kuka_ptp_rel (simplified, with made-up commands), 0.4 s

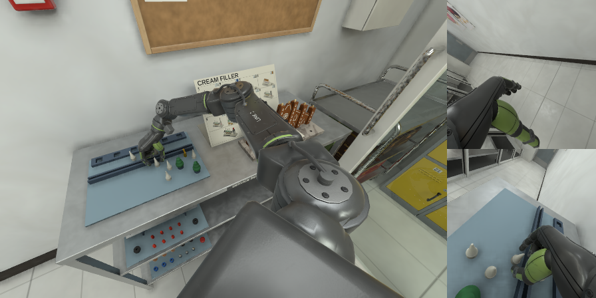R joints 85 42 -109 59 138 -55 -63, 565 -245 35, -14 7 -99, 46 89 0, 20, tips 15 22 124, 15 72 125, 6 44 74, -10 40 66, -21 39 60. L joints -23 62 70 134 67 -113 37, 270 483 255, 0 0 -100, -85 -53 -1, 96, tips 15 12 123, 21 -106 124, 4 -106 125, -13 -107 122, -28 -104 102. Torso joints 443. Base. Head -52 46. Camera 71 -64 565, 43 -55 -72, -79 -61 0

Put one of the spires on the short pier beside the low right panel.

R: PTP_REL {A1 -0.92, A2 -0.91, A3 -0.76, A4 -1.53, A5 1.37, A6 0.32, A7 -1.55}
R: GRIP(20.0)
L: PTP_REL {A1 -0.03, A2 -0.04, A3 -0.05, A4 0.03, A5 -0.05, A6 0.05, A7 0.00}
